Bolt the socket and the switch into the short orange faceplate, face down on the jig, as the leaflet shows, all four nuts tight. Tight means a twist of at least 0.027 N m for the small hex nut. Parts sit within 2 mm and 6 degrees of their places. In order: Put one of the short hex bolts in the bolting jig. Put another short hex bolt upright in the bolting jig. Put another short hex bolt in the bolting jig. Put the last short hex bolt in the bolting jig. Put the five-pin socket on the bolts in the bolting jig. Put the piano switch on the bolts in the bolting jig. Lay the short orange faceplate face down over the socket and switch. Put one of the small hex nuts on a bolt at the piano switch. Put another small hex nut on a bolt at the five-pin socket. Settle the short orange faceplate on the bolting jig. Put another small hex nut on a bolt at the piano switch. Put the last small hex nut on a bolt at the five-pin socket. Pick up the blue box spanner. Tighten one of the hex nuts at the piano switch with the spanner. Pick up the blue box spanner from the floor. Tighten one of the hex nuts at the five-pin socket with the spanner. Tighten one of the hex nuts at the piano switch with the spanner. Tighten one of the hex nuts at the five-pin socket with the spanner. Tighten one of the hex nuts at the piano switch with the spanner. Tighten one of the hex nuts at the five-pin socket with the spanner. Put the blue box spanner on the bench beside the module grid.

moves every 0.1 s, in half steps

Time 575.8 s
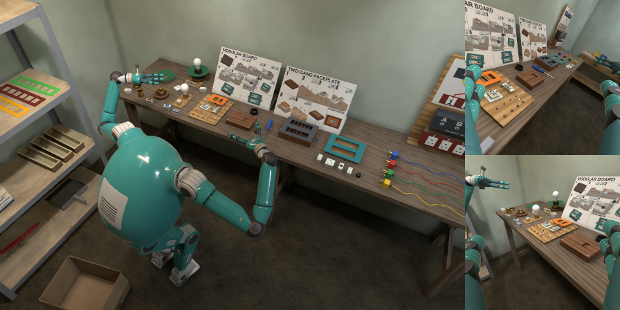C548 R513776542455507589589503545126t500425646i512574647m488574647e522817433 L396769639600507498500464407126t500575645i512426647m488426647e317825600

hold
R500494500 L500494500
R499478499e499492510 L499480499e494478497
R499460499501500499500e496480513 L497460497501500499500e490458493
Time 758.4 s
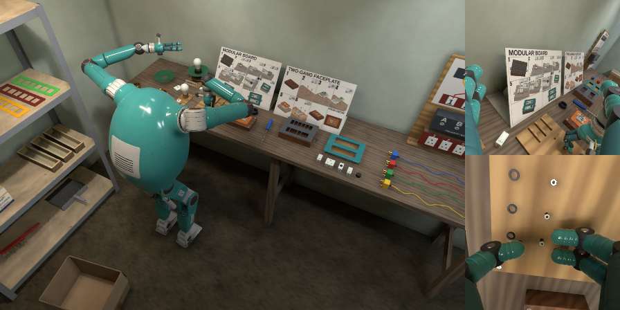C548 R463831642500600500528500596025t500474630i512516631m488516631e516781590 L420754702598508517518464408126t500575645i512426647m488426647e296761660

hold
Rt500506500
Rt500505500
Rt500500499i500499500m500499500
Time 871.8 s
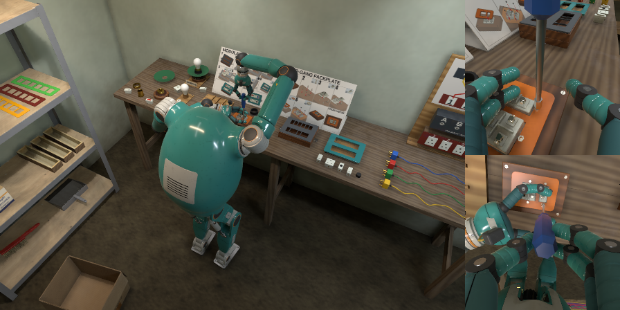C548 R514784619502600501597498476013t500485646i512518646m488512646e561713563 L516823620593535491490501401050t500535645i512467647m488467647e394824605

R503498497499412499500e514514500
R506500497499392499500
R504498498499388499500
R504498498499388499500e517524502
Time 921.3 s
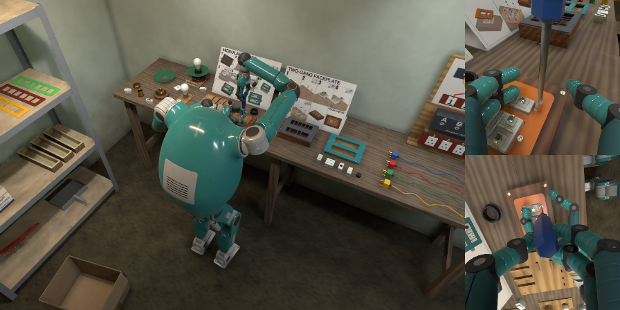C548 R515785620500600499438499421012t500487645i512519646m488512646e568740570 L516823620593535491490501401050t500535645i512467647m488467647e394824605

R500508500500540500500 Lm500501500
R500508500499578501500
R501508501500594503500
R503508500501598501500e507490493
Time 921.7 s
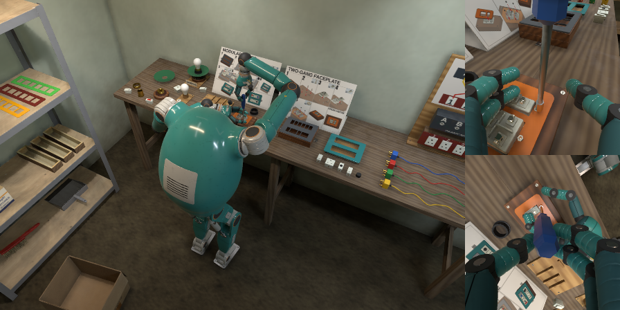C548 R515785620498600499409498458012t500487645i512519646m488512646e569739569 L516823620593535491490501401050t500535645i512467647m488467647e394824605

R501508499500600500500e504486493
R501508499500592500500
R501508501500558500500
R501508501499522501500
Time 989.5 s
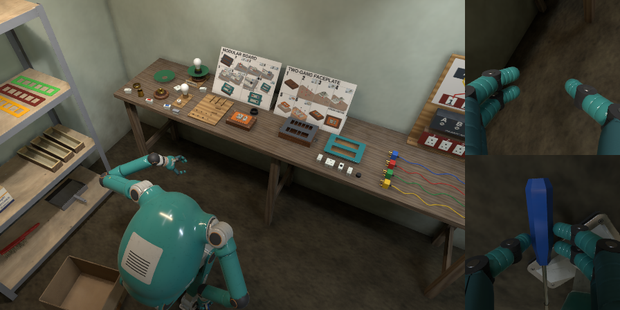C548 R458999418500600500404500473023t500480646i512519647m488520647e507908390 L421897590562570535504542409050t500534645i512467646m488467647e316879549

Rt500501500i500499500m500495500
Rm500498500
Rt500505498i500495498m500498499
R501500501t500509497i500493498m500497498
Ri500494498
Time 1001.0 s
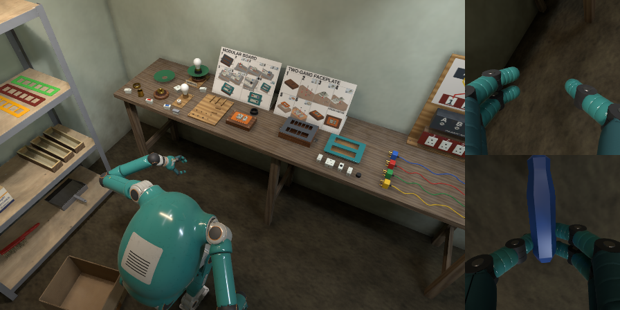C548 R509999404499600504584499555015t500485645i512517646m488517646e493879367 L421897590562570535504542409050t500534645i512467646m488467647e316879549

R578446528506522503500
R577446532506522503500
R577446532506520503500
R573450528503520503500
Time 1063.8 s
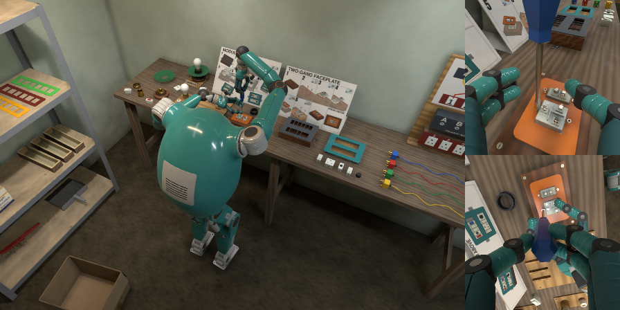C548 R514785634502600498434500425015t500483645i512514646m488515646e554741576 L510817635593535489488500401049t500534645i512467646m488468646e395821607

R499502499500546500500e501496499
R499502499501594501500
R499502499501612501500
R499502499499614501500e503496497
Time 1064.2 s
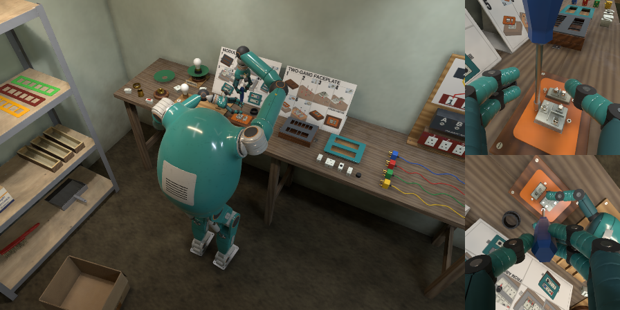C548 R513785634500600498402500482015t500483645i512514646m488515646e555741575 L510817635593535489488500401049t500534645i512467646m488468646e395821607

R499502499499614501500
R499502499500614500500
R497502500501614501500
R497502500501614501500e507494496
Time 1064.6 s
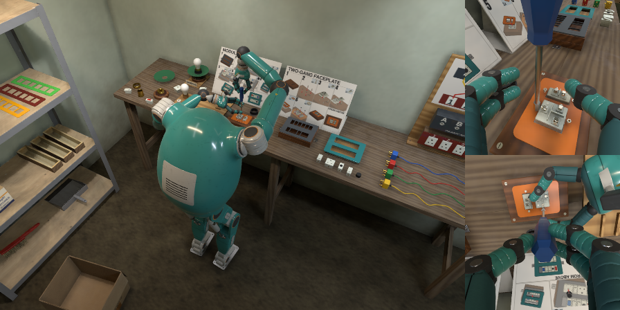C548 R513785634498600498422499562015t500483645i512514646m488515646e556741575 L510817635593535489488500401049t500534645i512467646m488468646e395821607

R497502500499614501500
R497502500499614501500
R497502503501614501500
R499502504501614501500e503492497
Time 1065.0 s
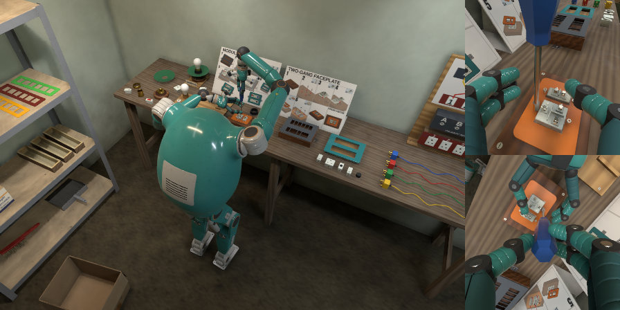C548 R512785634497600500485500599015t500483645i512514646m488515646e557740574 L510817635593535489488500401049t500534645i512467646m488468646e395821607

R500502503499614501500
R500502503499616501500
R499502504501614501500e500490497
R500502503500614500500
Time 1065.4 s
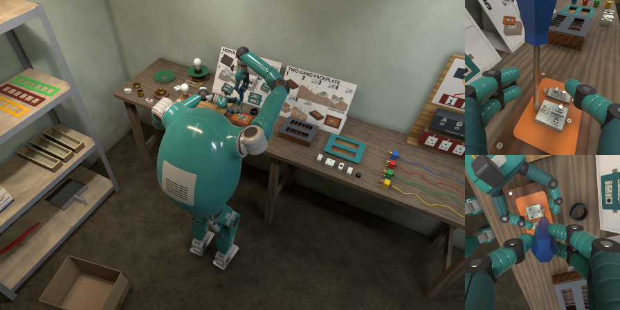C548 R512785635498600502573500568015t500483645i512514646m488515646e556738574 L510817635593534489488500401049t500534645i512467646m488468646e395821606

R503502503500614500500
R502502504501614501500
R503502503501614501500e499488499
R503502503499606501500
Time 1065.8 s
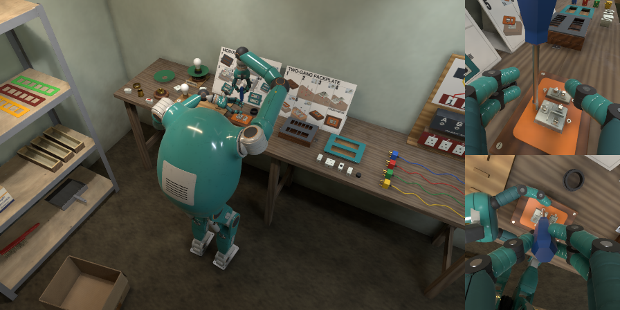C548 R512785636500600503600500490015t500483645i512514646m488515646e556736574 L510817635593535489488500401049t500534645i512467646m488468646e395821606

R501502501499566501500
R500502500500524500500
hold
hold
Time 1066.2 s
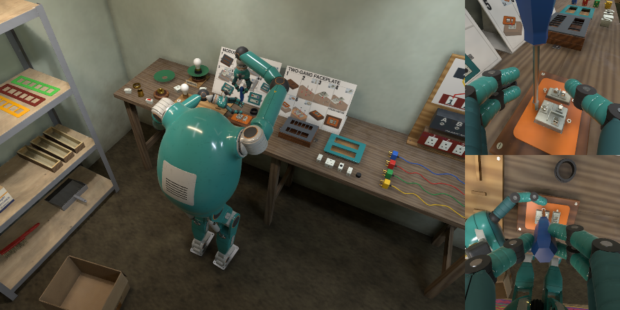C548 R512785636501600502595500470015t500483645i512514646m488515646e555735574 L510817635593535489488500401049t500534645i512467646m488468646e395821606

R500498500
R500494500500492500500
R500494500500454500500
R499496499501412499500
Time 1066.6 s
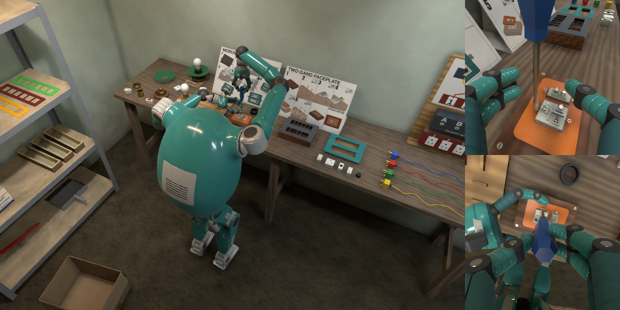C548 R512784636500600502600500493015t500483645i512514646m488516646e555735574 L510817635593535489488500401049t500534645i512467646m488468646e395821606

R497500497501392499500e506506500
R497500497500390500500
R499500499499390499500
R500500497499390499500e500504500
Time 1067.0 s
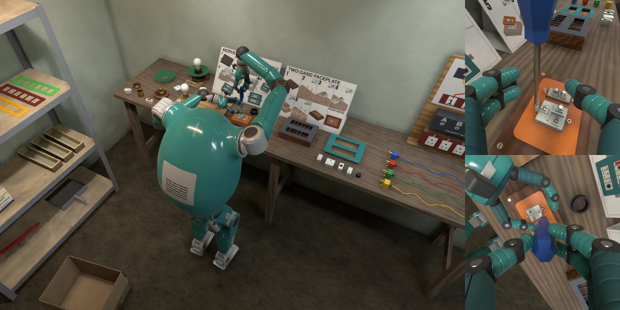C548 R512784635498600502572500569015t500483645i512514646m488516646e556737574 L510817635593535489488500401049t500534645i512467646m488468646e395821607

R500500497500390500500
R500498497500390500500
R501500496499390499500
R501500499501390499500
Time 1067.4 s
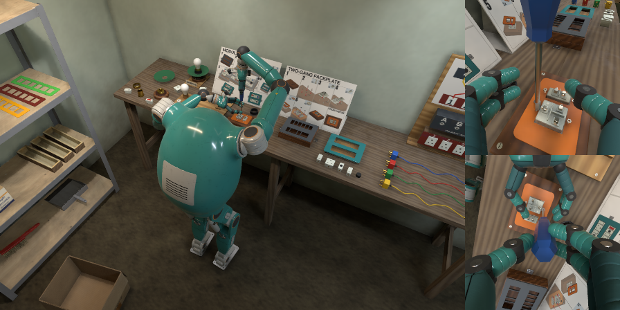C548 R512784634497600500508500600015t500483645i512514646m488516646e556739574 L510817635593535489488500401049t500534645i512467646m488468646e395821606

R501502499500390500500e499502501
R503500497499390499500
R501498499500390497500
R503500500500390500500
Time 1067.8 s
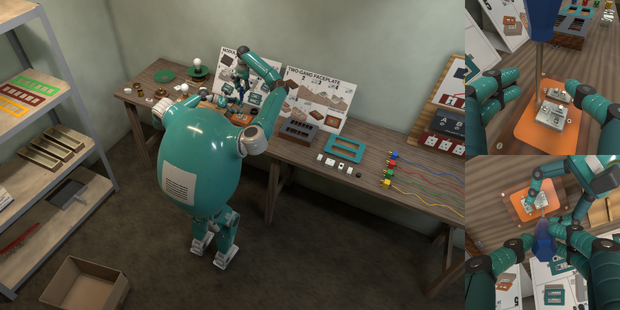C548 R512784634498600498425500566015t500483645i512514646m488516646e556740575 L510817635593535489488500401049t500534645i512467646m488468646e395821607

R503500500500390500500
R504500501500390500500e496498502
R503500500500390497500
R501500501500390497500
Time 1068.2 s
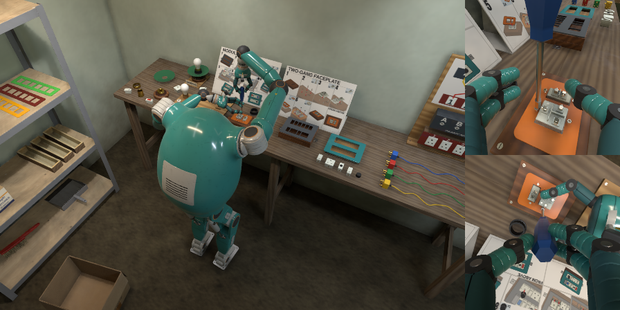C548 R513784634500600497401500490015t500483645i512514646m488516646e555740575 L510817635593535489488500401049t500534645i512467646m488468646e395821607

R501502501499390499500
R503500503500390500500e499498501
R502500504500390500500
R500498503501390499500
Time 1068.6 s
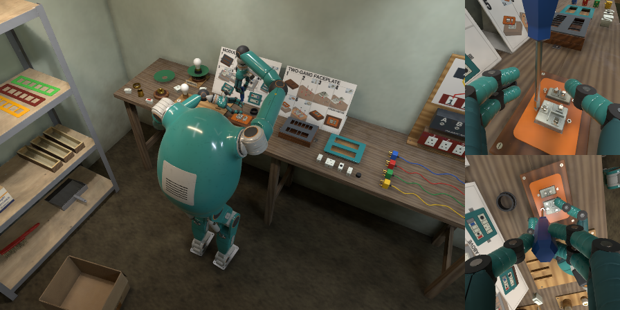C548 R514784635502600498440499420015t500483645i512514646m488516646e554741576 L510817635593535489488500401049t500534645i512467646m488468646e395821607

R497500503501390499500
R500500503499388499500
R500500503499388499500t500513495i500494498e500498500
R499500501500398500500
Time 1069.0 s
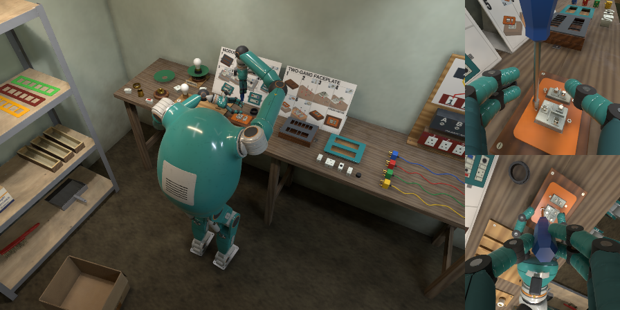C548 R514784635503600500518499402015t500483645i512514646m488516646e554741576 L510817635593535489488500401049t500534645i512467646m488468646e395821607

R499498501500436500500
hold
hold
hold
R499504499500500500500
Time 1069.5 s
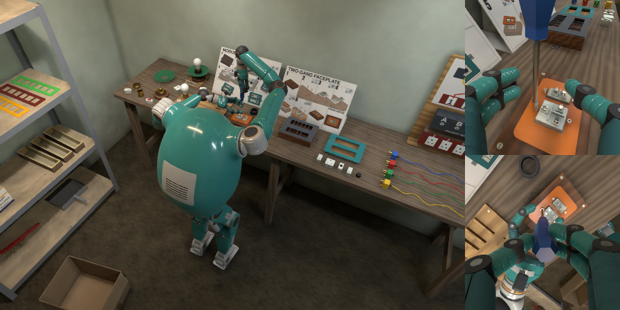C548 R513784636502600500536499407015t500483645i512515646m488516646e554742576 L510817635593535489488500401049t500534645i512467646m488468646e395821607

R499506499
R500506497
R500504497500508500500
R500504500500546500500
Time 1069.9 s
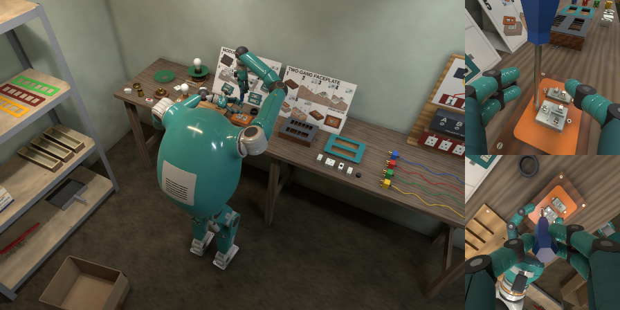C548 R513785635502600500534500406015t500483645i512515646m488516646e555742576 L510817635593535489488500401049t500534645i512467646m488468646e395821607

R500504500499586501500e497498500
R500504500499606501500
R503504500500612500500
R501504499501612501500
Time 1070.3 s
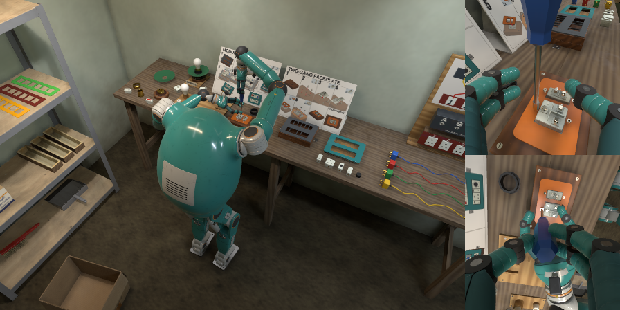C548 R513785635502600498474499403015t500483645i512515646m488516646e554742576 L510817635593535489488500401049t500534645i512467646m488468646e395821607

R501504499501612501500e504498498
R500504500499612501500
R499504499499612501500
R499504499500612500500e503498497 L500500500
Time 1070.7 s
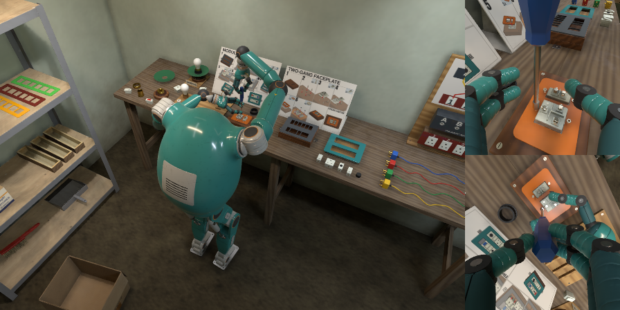C548 R513785635500600498407499463015t500483645i512515646m488516646e554742576 L510817635593535489488500401049t500534645i512467646m488468646e395821606

R500504500500612500500
R500504500499612501500
R499504499500610503500e507498498
R499504499500610500500
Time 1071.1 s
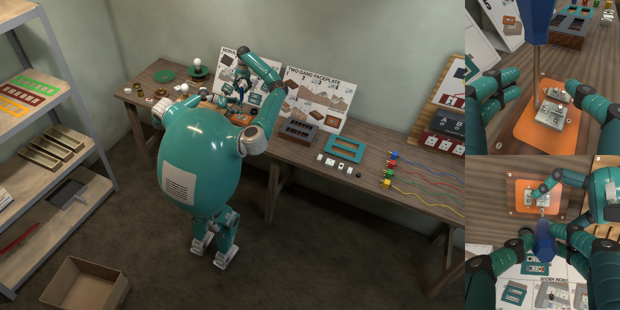C548 R513785635498600498410499544015t500483645i512515646m488516646e555741575 L510817635593535489488500401049t500534645i512467646m488468646e395821606

R500504500500612500500
R499502501500612500500
R501504501500610503500e506494497
R500504500500610503500
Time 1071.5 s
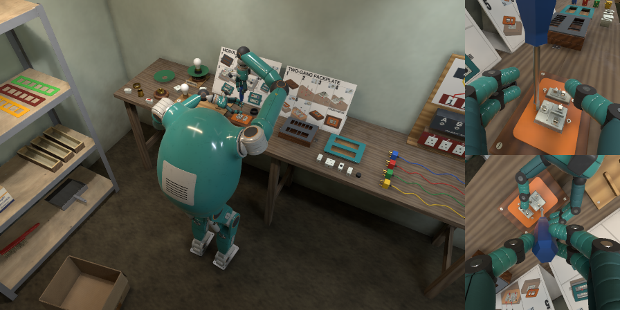C548 R512785635497600500471499596015t500483645i512515646m488516646e556740575 L510817635593535489488500401049t500534645i512467646m488468646e395821606

R500502500500612500500
R499504501500612500500
R500504503500610500500e501494499
R501502501499610501500
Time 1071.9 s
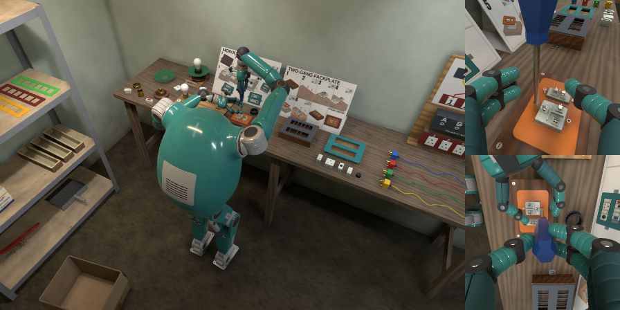C548 R512785635498600502551499586015t500483645i512515646m488516646e557739574 L510817635593534489488500401049t500534645i512467646m488468646e395821606

R501502501500612503500
R501502501501612501500e499490499
R501504501500610500500
R501502501500610500500
